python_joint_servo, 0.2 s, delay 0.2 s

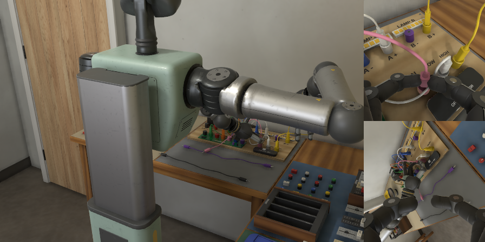R joints 107 100 -100 130 -52 7 -101, 479 -345 282, 55 44 -71, -48 -52 -70, 16, tips 0 -18 129, 23 103 129, 0 16 131, -23 98 133. L joints 84 0 -135 73 3 -27 -154, 674 -152 49, 64 -54 -54, -65 -76 -2, 6, tips 0 13 129, 23 -91 138, 0 -11 131, -23 -84 142. Torso joints 777. Base. Camera -862 -695 849, 77 49 -40, 52 -85 -3
right.servo_j([1.870, 1.747, -1.751, 2.265, -0.912, 0.130, -1.765])
right.gripper.move(0.016)
right.move_thumb(0.000, -0.018, 0.129)
right.move_index(0.023, 0.103, 0.129)
right.move_middle(0.000, 0.016, 0.131)
right.move_ring(-0.023, 0.098, 0.133)
left.servo_j([1.458, 0.005, -2.354, 1.274, 0.060, -0.478, -2.680])
left.gripper.move(0.006)
left.move_thumb(0.000, 0.013, 0.129)
left.move_index(0.023, -0.091, 0.138)
left.move_middle(0.000, -0.011, 0.131)
left.move_ring(-0.023, -0.084, 0.142)
torso.move(0.777)
base.move(0.000, 0.000, 0.000)

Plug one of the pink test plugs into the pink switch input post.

right.servo_j([1.871, 1.749, -1.750, 2.267, -0.913, 0.130, -1.764])
right.move_index(0.023, 0.102, 0.129)
right.move_ring(-0.023, 0.102, 0.129)
left.servo_j([1.455, -0.001, -2.353, 1.261, 0.059, -0.473, -2.679])
left.gripper.move(0.015)
left.move_thumb(0.000, 0.017, 0.129)
left.move_index(0.023, -0.102, 0.129)
left.move_middle(0.000, -0.016, 0.130)
left.move_ring(-0.023, -0.102, 0.130)
